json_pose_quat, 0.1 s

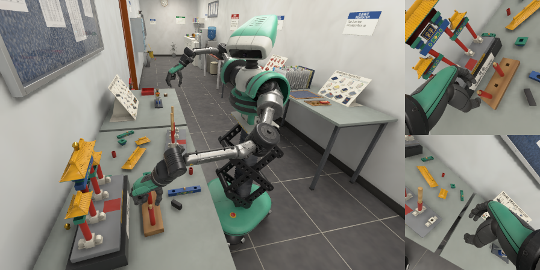R 418 -298 315, 0 0 -100, 100 8 0, 41, tips 15 19 124, 24 75 125, 6 75 125, -10 40 66, -21 39 59. L 594 499 145, 0 0 -100, -91 41 0, 38, tips 15 -21 124, 23 -73 126, 6 -73 125, -10 -40 66, -21 -39 60. Base. Camera 536 983 672, -21 -84 -50, -97 22 3
{"right": {"position": [0.418, -0.298, 0.315], "rotation": [0.001, 0.679, 0.735, 0.002], "gripper": 0.041, "thumb": [0.015, 0.019, 0.124], "index": [0.024, 0.075, 0.125], "middle": [0.006, 0.075, 0.125], "ring": [-0.010, 0.040, 0.066], "little": [-0.021, 0.039, 0.059]}, "left": {"position": [0.594, 0.499, 0.145], "rotation": [0.001, 0.541, -0.841, -0.002], "gripper": 0.038, "thumb": [0.015, -0.021, 0.124], "index": [0.023, -0.073, 0.126], "middle": [0.006, -0.073, 0.125], "ring": [-0.010, -0.040, 0.066], "little": [-0.021, -0.039, 0.060]}, "base": [0.000, 0.000, 0.000]}

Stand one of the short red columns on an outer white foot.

{"right": {"position": [0.418, -0.299, 0.315], "thumb": [0.015, 0.018, 0.124], "index": [0.024, 0.074, 0.125], "ring": [-0.010, 0.040, 0.065], "little": [-0.022, 0.040, 0.059]}, "left": {"position": [0.594, 0.498, 0.142], "thumb": [0.015, -0.020, 0.124], "index": [0.023, -0.074, 0.126], "ring": [-0.010, -0.040, 0.065], "little": [-0.021, -0.039, 0.059]}}
